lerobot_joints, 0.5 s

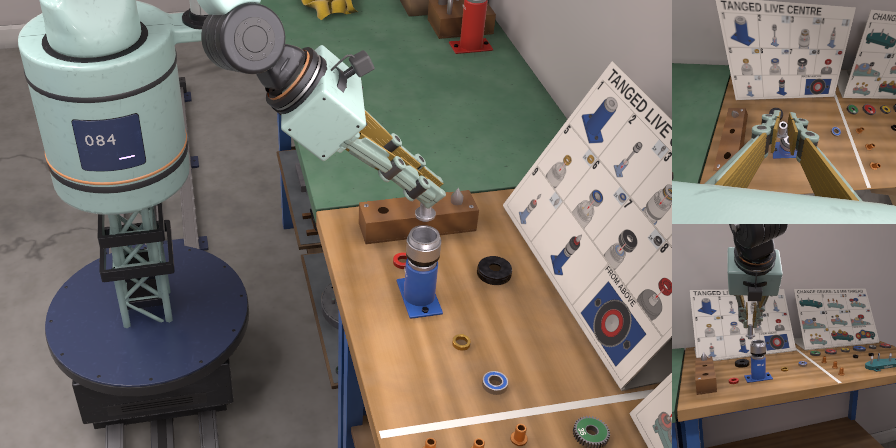R joints -22 34 122 95 39 34, 650 471 197, 10 71 -70, 99 -16 -2, 15. Torso joints 159. Camera 1600 154 940, -76 15 -63, 19 98 0
{"j1.pos": -21.6, "j2.pos": 34.4, "j3.pos": 122.5, "j4.pos": 94.7, "j5.pos": 38.6, "j6.pos": 34.4, "grip.pos": 9, "t1.pos": 159.3}

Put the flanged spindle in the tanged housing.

{"j1.pos": -21.0, "j2.pos": 35.4, "j3.pos": 122.5, "j4.pos": 100.3, "j5.pos": 37.7, "j6.pos": 30.7, "grip.pos": 5, "t1.pos": 159.2}
